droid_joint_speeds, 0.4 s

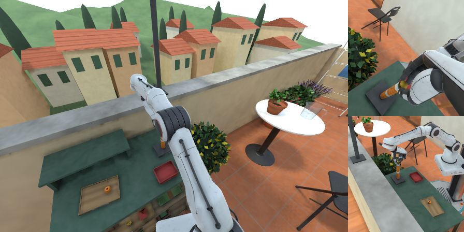R joints -17 47 52 -80 153 90, 641 99 1000, -1 0 -100, -76 -64 0, 19, tips 21 47 176, 33 88 177, 9 87 176, -14 57 87, -30 57 78. Torso joints 488. Base. Camera 27 140 1566, 77 -16 -62, -20 -98 0

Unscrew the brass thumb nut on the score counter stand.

[-0.19, -0.49, 0.80, 0.41, -1.36, -0.04, 0.97, 0.000, 0.000, 0.000, 0.000, 0.000, 0.000, 0.000, 0.000, 0.000, -0.001, 0.003, -0.009, -0.003, 0.003, -0.009, 0.000, 0.000, 0.000, 0.000]
